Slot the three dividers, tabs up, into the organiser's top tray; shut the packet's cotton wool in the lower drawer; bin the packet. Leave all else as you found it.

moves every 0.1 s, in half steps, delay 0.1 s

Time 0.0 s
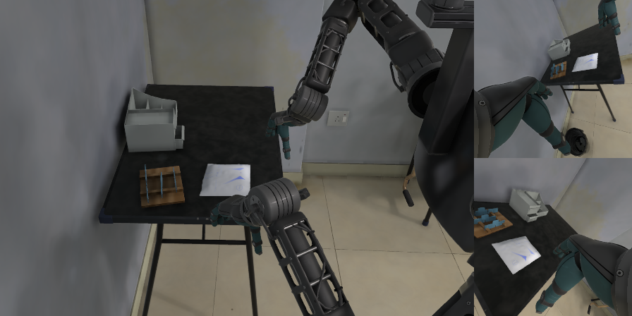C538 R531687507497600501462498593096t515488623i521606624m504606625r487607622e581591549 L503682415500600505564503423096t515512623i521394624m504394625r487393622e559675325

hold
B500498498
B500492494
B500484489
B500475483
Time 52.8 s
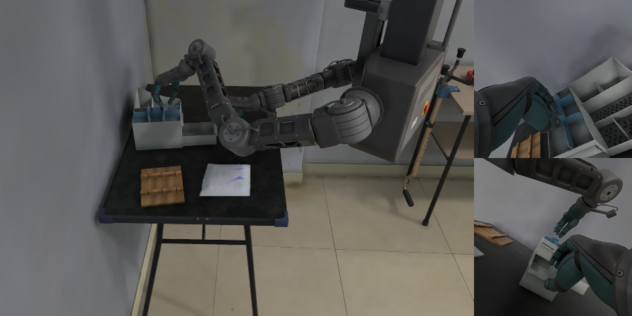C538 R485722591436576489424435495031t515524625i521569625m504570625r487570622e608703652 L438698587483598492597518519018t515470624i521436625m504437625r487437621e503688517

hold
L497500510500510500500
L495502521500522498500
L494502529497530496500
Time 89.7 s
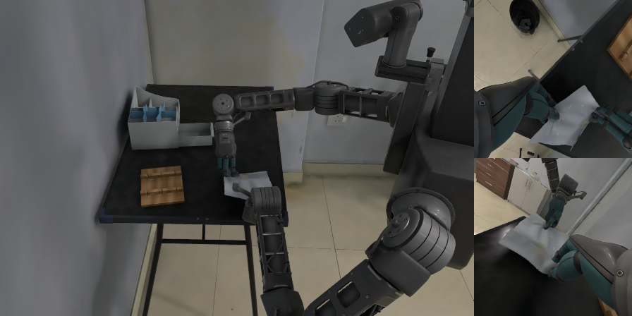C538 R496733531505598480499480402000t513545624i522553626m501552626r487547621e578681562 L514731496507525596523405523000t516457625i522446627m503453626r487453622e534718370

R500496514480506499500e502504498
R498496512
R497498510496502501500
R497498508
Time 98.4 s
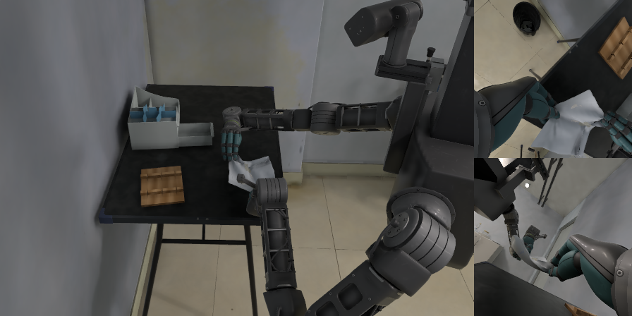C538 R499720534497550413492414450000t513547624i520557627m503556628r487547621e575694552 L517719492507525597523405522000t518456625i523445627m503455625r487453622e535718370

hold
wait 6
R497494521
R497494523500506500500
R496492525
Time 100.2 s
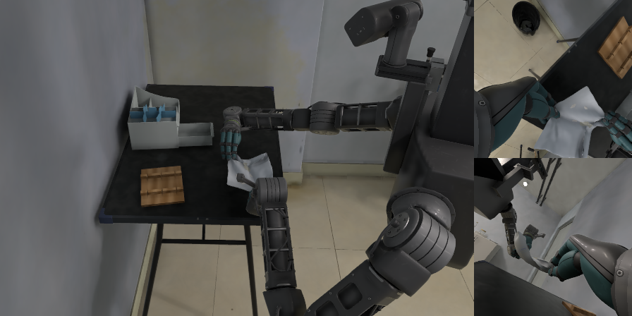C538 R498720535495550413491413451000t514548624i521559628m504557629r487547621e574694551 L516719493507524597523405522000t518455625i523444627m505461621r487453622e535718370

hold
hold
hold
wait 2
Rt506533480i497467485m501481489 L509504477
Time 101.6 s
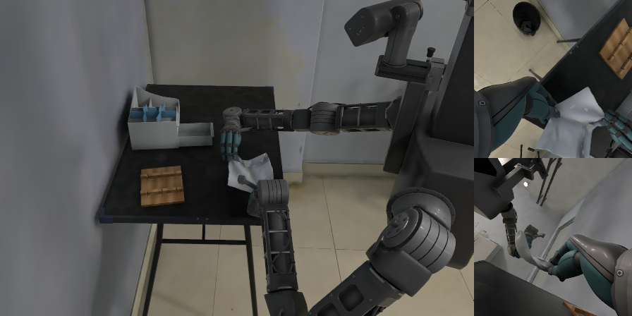C538 R498720534495550413491413451000t516549623i523559628m505558629r487547621e575694552 L517719491507524597524405522000t519455625i523444627m505462621r487453622e535718369

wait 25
R499500524512506500500 L507514479
R499510518522504499500 L505524481
R500516516526502498500 L506528485
R499518510528500498500 L505526489
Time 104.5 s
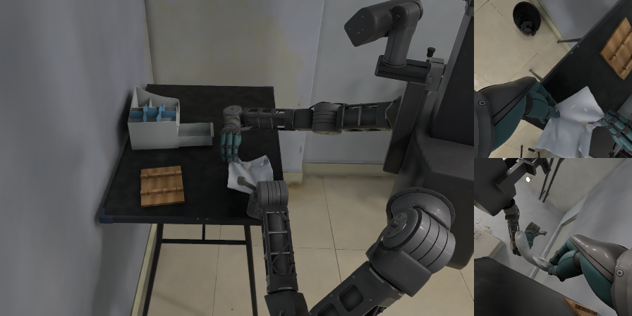C538 R498722534495556417491417445000t515549623i523559628m505558629r487547621e577695554 L517721491507524597523405522000t519455625i523444627m505462621r487453622e536718368

R499518504528500498500 L501524494
R498520502528500498500 L499524496
R500522498528500498500e513490520 L500526500i495535482
R501520494526498498500 L500524502
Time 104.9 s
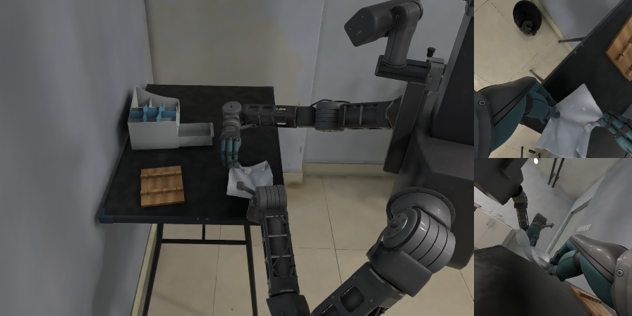C538 R498727533498571429491429430000t515549623i523559628m505557629r487547621e580695557 L517726492508525597523405523000t518455625i522444627m505462621r487453622e537719368

R499514496 L500514502
R500506500506500499500
R500500500
hold
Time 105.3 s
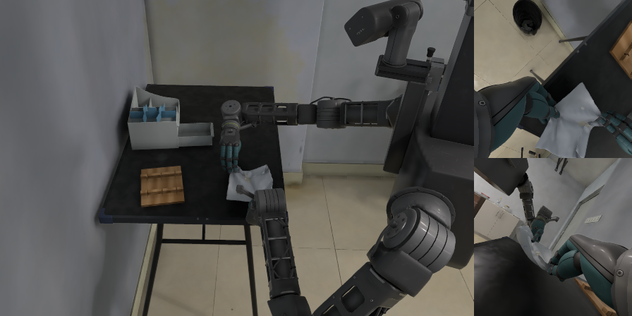C538 R499730533499578438491438422000t515549623i523559628m504556628r487547621e581694559 L516729492508525596523405523000t518455625i522444627m505462621r487453622e538720368

Rm501480489
hold
hold
hold
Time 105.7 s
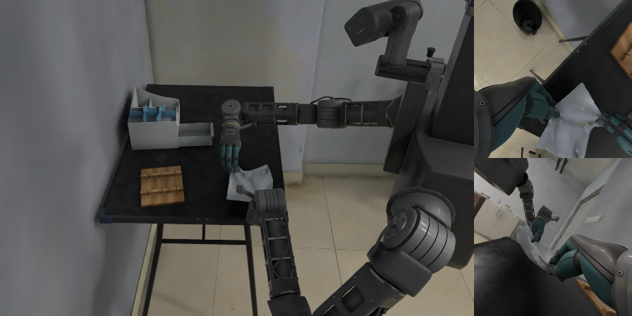C538 R499730533499579438491438422000t515549623i523559628m503554627r487547621e581694559 L516729492508525596523405523000t518455625i522444627m505462621r487453622e538720368

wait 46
Rt506533478i495466484m503485491r500502501
R498498500t502511493i497484494m502499496r499513502
R498496500t500481501i498507498m502517499r499521501
R500492500502500500500t500467502i498518498m501521500r500525500
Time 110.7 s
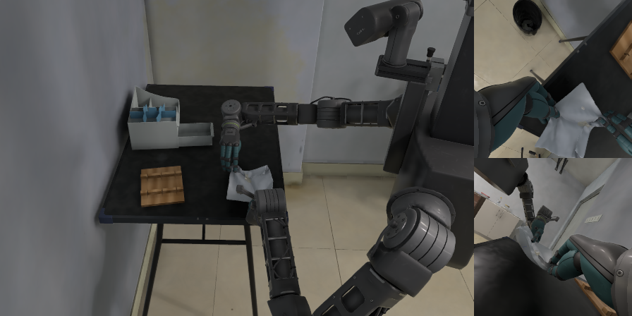C538 R499730532499579438491438422000t515549622i522559628m502552625r487554623e581694559 L517729492508525596523405523000t518454625i522443627m505462621r487453622e538720368

R500486498506500499500t500463502i499520497m502523500r501514499
R499480494512500500500t500480501i500514499m501513500r501511499
R501470492518500499500t500494500i500504500
R503464492522498499500t500501500i500499500m500501500
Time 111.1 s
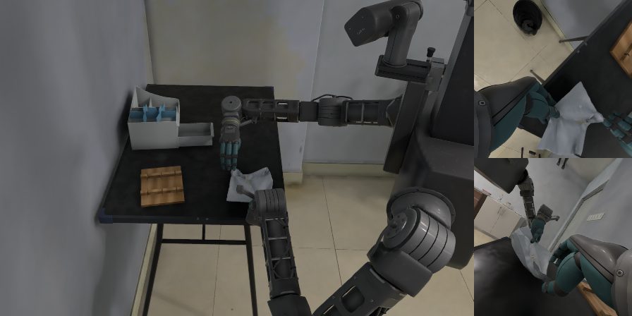C538 R498727532499582443490443418047t515515624i521578625m504577625r487575622e582693560 L517729492508525596523405523000t518454625i522443627m505462621r487453622e538720368

R511462490528498498500
R522464487532496497500i500499500
R534464485536496497500
R542468484536496497500e531468536
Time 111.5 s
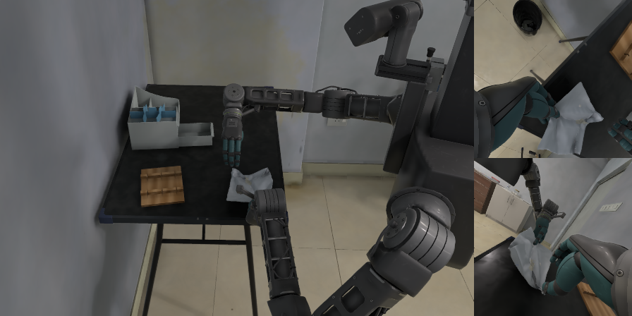C538 R502719530502592462491462408045t516517624i521577625m504577625r487577622e586688566 L517729492508525596523405523000t518454625i522443627m505462621r487453622e538720368

R544468484536496499500e527462534
R542470486536494499500
R534474487532496497500
R527482490524496497500
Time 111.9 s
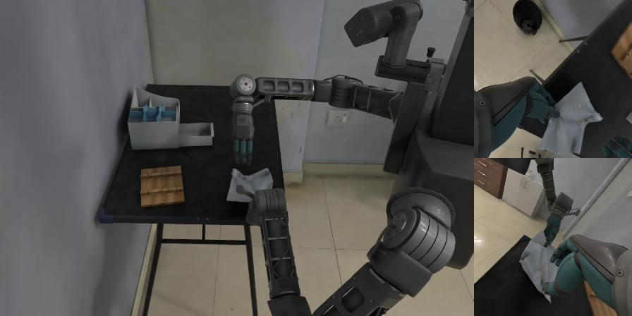C538 R511713528504599488494488401045t516517624i521577625m504577625r487578622e592681573 L517729492508525596523405523000t518454625i522443627m505462621r487453622e538720368

R515490494512498498500
hold
L500500500
hold
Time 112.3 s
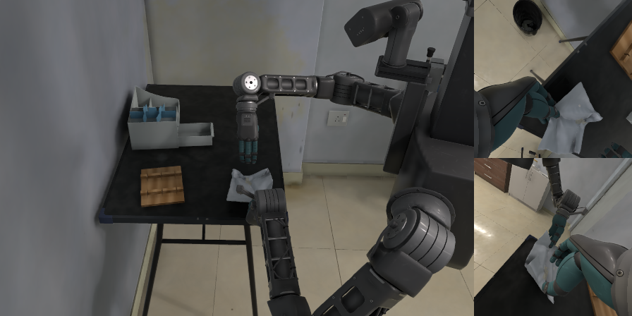C538 R513711527505600496495497400045t516517624i521577625m504577625r487578622e593678574 L517729492508525596523405523000t518454625i522443627m505462621r487453622e538720368

hold
hold
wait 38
R499500496502510500500t499488500i500512500m500512500r500512500
R499502492502522500500t499476500i500524500m500524500r500522500
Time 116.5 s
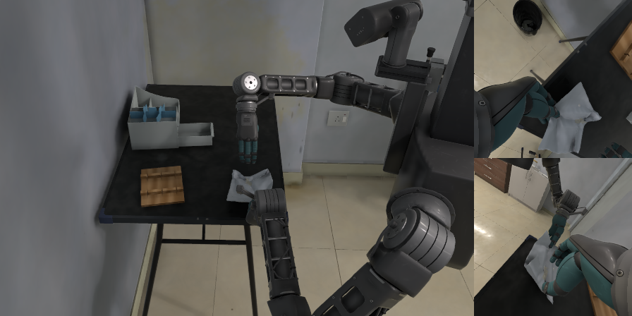C538 R513711527505600496494496400046t515516624i521577625m504577625r487578622e593678574 L517729492508525596523405523000t518454625i522443627m505462621r487453622e538720368

R498504488502532500500t500474499i500524499m500526500r500524500
R498504486500538500500t500482498i500514499m500518500
R498502484500540500500i500507498r500509499
R498502484500540500500
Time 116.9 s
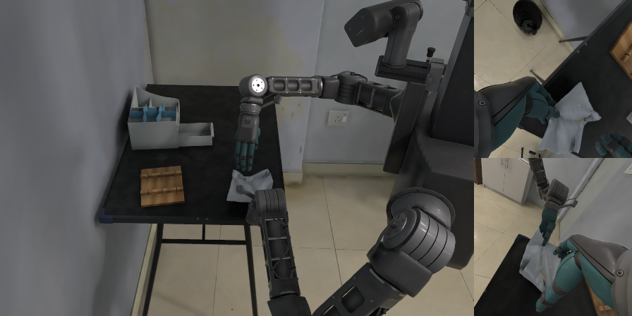C538 R513712525504600496471498404096t515489623i521604625m504605625r487604622e597679576 L517729492508525596523405523000t518454625i522443627m505462621r487453622e538720368

R498504484502538500500
R498504484502538500500
R498504486502540500500
R498504486500540500500e518488510
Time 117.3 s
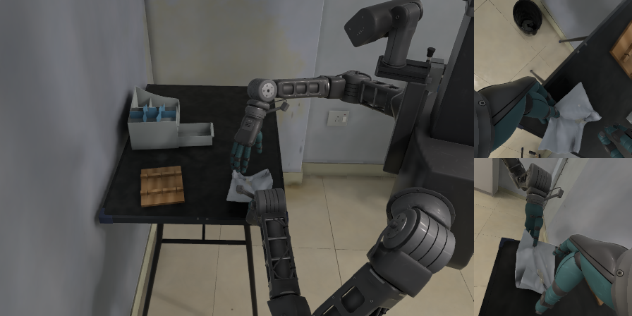C538 R512713522504600496445499416096t515488623i521602626m504607625r487607621e602679578 L516729492508525596523405523000t518454625i522443627m505462621r487453622e538720368

R498504486500538500500e515490508
R498502484502538500500
R498504484502540500500
R498502484502540500500
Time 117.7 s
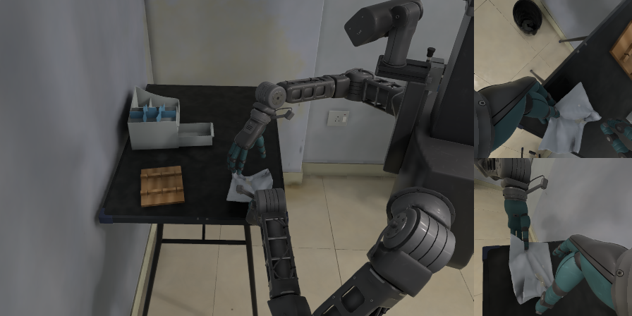C538 R512713518503600496424500435096t515488623i521602626m504607625r487607621e605677580 L517729492508525596523405523000t518454625i522443627m505462621r487453622e538720368

R498504486502540500500
R498502484502540500500
R498504484500540500500
R498504484500538500500
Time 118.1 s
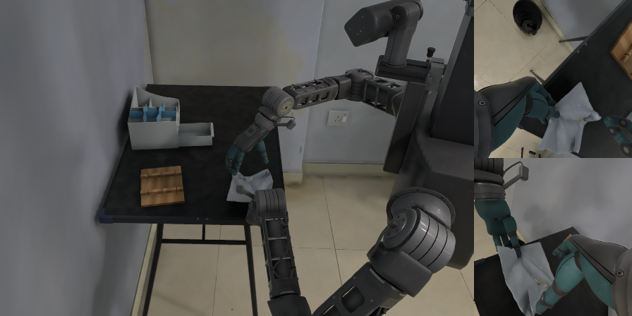C538 R511714515502600496408501460096t515488623i521602626m504607625r487607621e605677580 L517729492508525596523405523000t518454625i522443627m505462621r487453622e538720368

R498504486502538500500
R498504484502538500500
R498508486502536500500
R500518488502530500500
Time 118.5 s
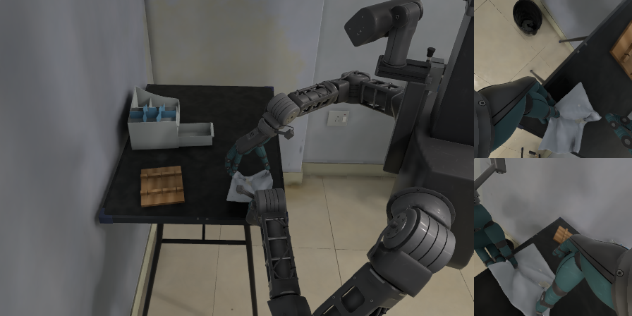C538 R510715512502600496401501486096t515488623i521602626m504607625r487607621e602679578 L517729492508525596523405523000t518454625i522443627m505462621r487453622e538720368

R501532494500518500500e493508495
R504542497
R508542501
R512540498
